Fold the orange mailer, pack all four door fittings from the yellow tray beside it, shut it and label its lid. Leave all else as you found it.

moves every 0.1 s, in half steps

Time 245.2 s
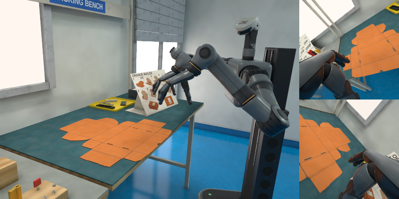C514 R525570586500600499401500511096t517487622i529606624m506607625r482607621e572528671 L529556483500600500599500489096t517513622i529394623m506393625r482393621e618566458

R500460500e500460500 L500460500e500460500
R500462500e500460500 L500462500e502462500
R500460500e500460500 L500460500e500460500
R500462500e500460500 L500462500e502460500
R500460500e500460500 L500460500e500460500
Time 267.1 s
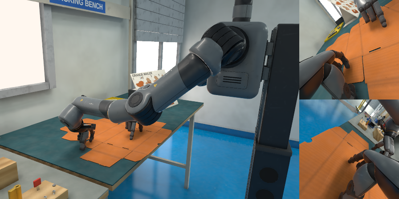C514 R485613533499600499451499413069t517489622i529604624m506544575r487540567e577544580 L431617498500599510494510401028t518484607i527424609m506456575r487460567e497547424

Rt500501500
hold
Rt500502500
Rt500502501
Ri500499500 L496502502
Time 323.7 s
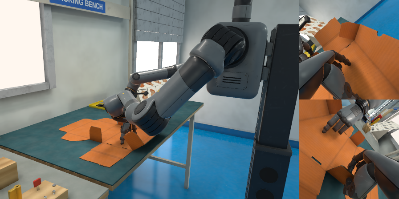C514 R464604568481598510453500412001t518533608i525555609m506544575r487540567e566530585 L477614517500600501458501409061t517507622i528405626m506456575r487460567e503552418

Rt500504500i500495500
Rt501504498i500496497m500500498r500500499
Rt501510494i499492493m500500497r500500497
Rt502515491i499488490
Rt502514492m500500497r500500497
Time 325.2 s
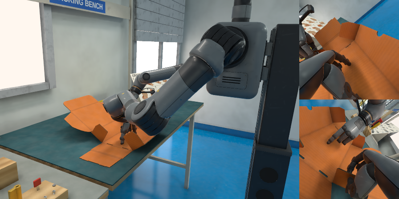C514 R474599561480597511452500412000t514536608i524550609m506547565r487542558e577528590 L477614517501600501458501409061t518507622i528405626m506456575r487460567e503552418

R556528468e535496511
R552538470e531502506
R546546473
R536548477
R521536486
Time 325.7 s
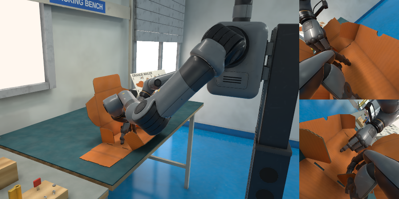C514 R486606554480597511452500412000t514535608i524550610m506546562r487542557e586529592 L477614517500600501458501409061t517507622i528405626m506456575r487460567e503552418

hold
Rt507517490i499487488m500499502r500501499
hold
hold
L498474494
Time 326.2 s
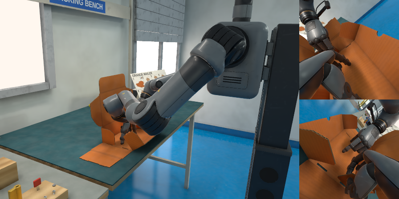C514 R487606554480597511452500412000t515534608i524550609m506546561r486543556e586529592 L478613516500600501458501409059t517506622i528406626m506456575r487460567e503552418

L497428492
R502516500 L489400487504500500500t500503501i501495500
L480404469510500495500t499505500i501488498
L466420446519500491500t500504500i501488498
L455436427527500486500i501493498
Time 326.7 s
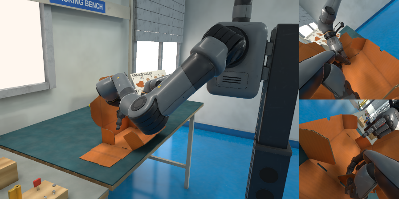C514 R487606554480597511452500412000t515534608i524549609m506546561r486543556e586529592 L474591510503600509459509409065t517510623i528402626m506456575r487460567e501547407

L456458423527496480500
L463480429524492474500
L474506442518486471500
L485524455514482469500
L489534461512480469500
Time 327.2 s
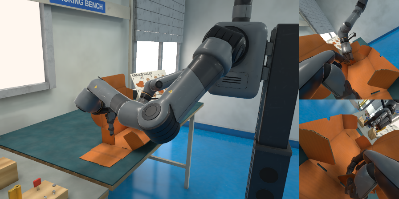C514 R487606554480597511452500412000t515534608i524549609m506546561r486543556e586529592 L467588492525592532477537410068t517511623i529397624m506456575r487460567e508548395

Rt507519490 L491538461510480469500
L493538462510480469500
L494536466510482471500
L494524478505490482500
hold
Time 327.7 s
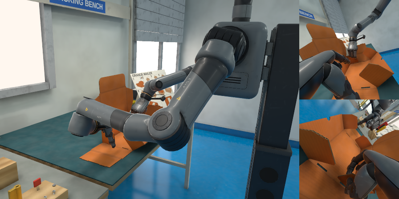C514 R487606554480597511452500412000t515534608i524550609m506546561r486543556e586529592 L466595483539581543499547412068t517511623i529397624m506456575r487460567e514552393

hold
hold
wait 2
Rt508519490i499488490 L496504502
hold
L496502502
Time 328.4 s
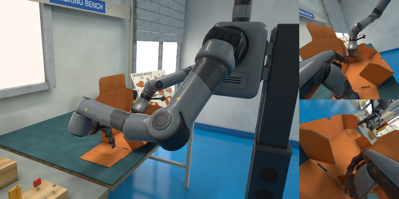C514 R487606554480597511452500412000t516534608i524549609m506546561r486543556e586529592 L466596484539582543499547412068t517511623i529397624m506456575r487460567e514552393

hold
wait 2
Lt517490503i501493497m500500505r500500501
Lt546464498i502480490m500489531r500501516
Lt558435481i504466477m500446549r499474547
Lt538417461i504468476m500404526r494423545
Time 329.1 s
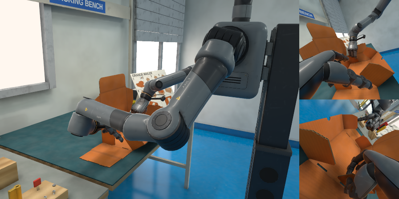C514 R487607554480597511453500412000t517534608i524549609m506546561r486543556e586529592 L466596484539582543499547412051t564477620i531379616m506442611r487459590e514552393

Lt500423456m500406491r492404514
Lt482452471i501492492r493429485
Lt482478488i501496495r497471483
Lt488492497i501495494m500496495r499490491
L500508506500498498500t492495498r499494494
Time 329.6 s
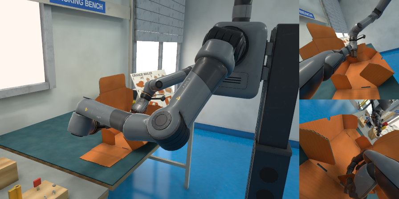C514 R487607554480597511453500412000t517534608i524549609m506546561r486543556e586529592 L466596484539582543499547412029t563400575i533361601m506348602r479360602e514552393

L510532527499498492500m500499499
L519558547497498486500t499499499
L517562541497498488500t501500500i500500499
L510550523498498494500
L505540510i500500499
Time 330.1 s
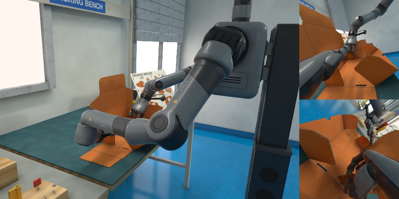C514 R487607554480597511453500412000t517534608i524549609m506546561r486543556e586529592 L470608492545579542504545411027t560398574i533361601m506347601r478356598e514556401

L502532504t497499500i501496495
L502528504t498499500
L502528502r500501500
L500524500498498496500r500502502
hold
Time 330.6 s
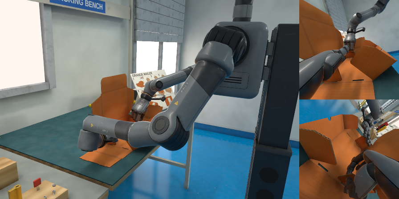C514 R487607554480597511453500412000t517534608i524549609m506546561r486543556e586529592 L471613493543579544504547412027t559397574i533360600m506347601r478353593e515558404

Lt501500500
hold
Lt499500500
Rt505513493i500492494m500500502 Lt497499500r500504506
Rt501503499i500498499m500500501
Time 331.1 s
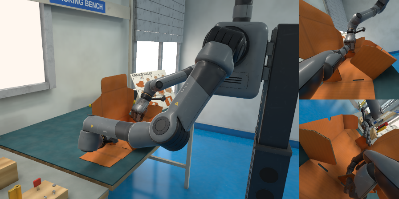C514 R487607553480597511453500412000t517534608i524549609m506546561r486543556e586529592 L471613493542579545503548412028t559397574i533360600m506347601r478352592e516558403

Rt500499500i500501500 L498516498t499499500r501505507
Rt500498500i500502500 Lr501507509
Rt500498500i500502500 Lr501509510
Rt500498499i500503500m500500501 L496516500t501500500i500500499
Rt501494499i501510500m500500502r500499503 Lt499500500r501508509
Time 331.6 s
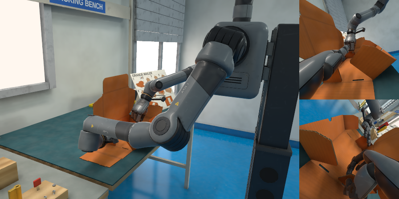C514 R488608553481598510453500412003t517530608i524553609m506546560r486543556e586530592 L471613493542579545503548412027t560397574i533361601m506347601r478357598e516558403

Rt501490500i502515500m500497508r500497506 L496516500493500490500t499500500i500500499r501506507
Rm500499511r500497506 Lt499500500i501496495
Rm500500512r500499506 Lr501505506
Rt500500499m500500508r500500503 Lt498499500
Rt500503499m500499503r500500503 Lt499500500
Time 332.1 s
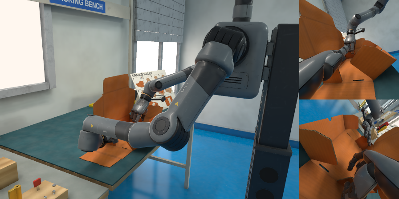C514 R488608553481598510453500412017t518522608i526567609m506544575r487541564e586530592 L471612493542579545502548413027t558397574i533361601m506347601r478356598e516558403

R498492504498500496500t500504499r500500504 Lr501505506
R508454503491502487500t500503500r500500504 Lr501505505
R516420499486502477500r500500503 Lt500499500
R521412484488500477500r500499500
R527424464491498481500r500500499
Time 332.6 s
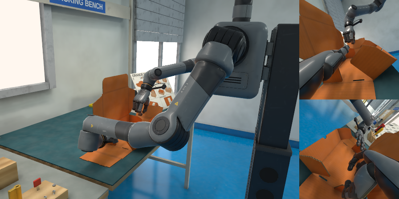C514 R492593552494600503452500412013t518525608i526567609m506543575r487540568e587523595 L471613493542579545502548413027t558397574i533361601m506347601r478357598e516558404

R536458437495498490500
R542488417500500500500 Lr501505505
R545500408502500506500
R541502409504502506500 Lr500503505
R537510407502506506500 L498516498
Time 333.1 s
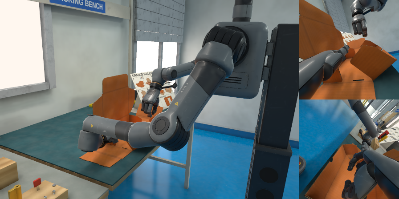C514 R504588530494600504452501412013t518526608i526567609m506543575r487540567e591523595 L471613493542579545503548412027t558396574i533361601m506347601r478356597e515558404

R533518405502512506500
R525528404502522506500
R515538407504530504500
R511544409504532504500 Lr501507507
R508550419502528506500
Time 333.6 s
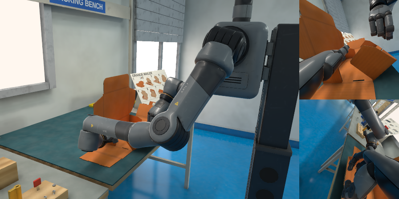C514 R512597502491599509432500426013t518526608i526567609m506543575r487540567e593545583 L471612493542579545502548413027t558396574i533361601m506347601r478357598e516558403

R504562450502518504500 Lr501505505
R497568480502508502500
R482558503
R471536514
R461500519
